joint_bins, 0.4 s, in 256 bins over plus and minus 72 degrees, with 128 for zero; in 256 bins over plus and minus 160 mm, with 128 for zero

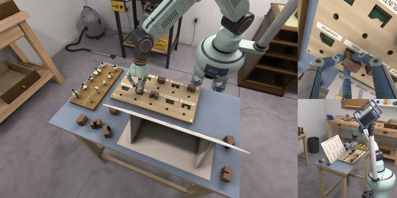R joints 39 37 82 8 45 -135, 453 -391 49, 10 -10 -99, -1 99 -10, 25, tips 0 -19 145, 19 10 146, -19 10 146. Torso joints 215. Base. Camera 912 -146 612, -57 -23 -79, -36 93 -1

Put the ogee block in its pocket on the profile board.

128 129 128 128 127 128 19 128 128 128 128 128 128 128 128 128 128 128 128 128
